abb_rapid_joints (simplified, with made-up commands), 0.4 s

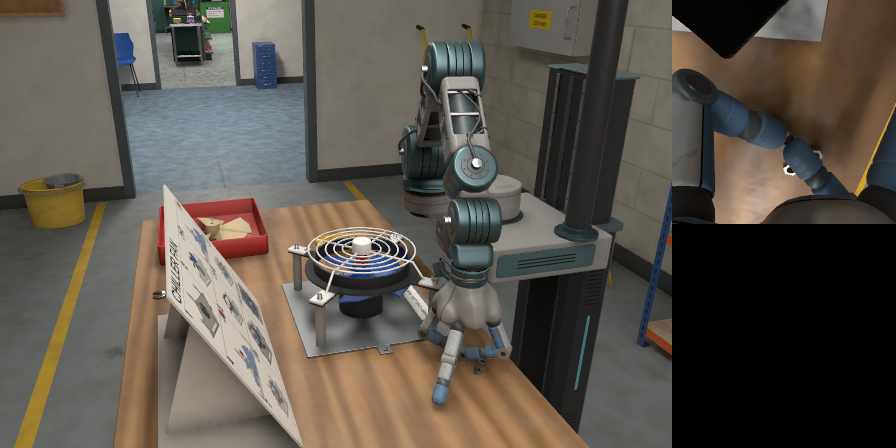R joints -7 -70 35 106 0 40 -62, 312 400 -6, 0 0 -100, -75 66 0, 5, tips 0 -11 127, 131 0 131, 0 13 128, -130 0 132. Torso joints 596. Base. Camera 723 1159 597, -23 -90 -38, -97 25 -1
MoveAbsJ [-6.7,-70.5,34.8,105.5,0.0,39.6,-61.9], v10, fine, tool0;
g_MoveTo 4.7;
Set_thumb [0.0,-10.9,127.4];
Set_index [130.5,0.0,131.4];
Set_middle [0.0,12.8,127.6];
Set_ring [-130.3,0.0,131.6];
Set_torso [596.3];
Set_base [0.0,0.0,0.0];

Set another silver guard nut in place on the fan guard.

MoveAbsJ [-7.7,-69.3,22.7,103.3,0.0,53.8,-61.9], v300, fine, tool0;
g_MoveTo 0.0;
Set_thumb [0.0,-8.5,125.0];
Set_index [130.1,0.0,131.0];
Set_middle [0.0,8.5,124.6];
Set_ring [-130.6,0.0,131.5];
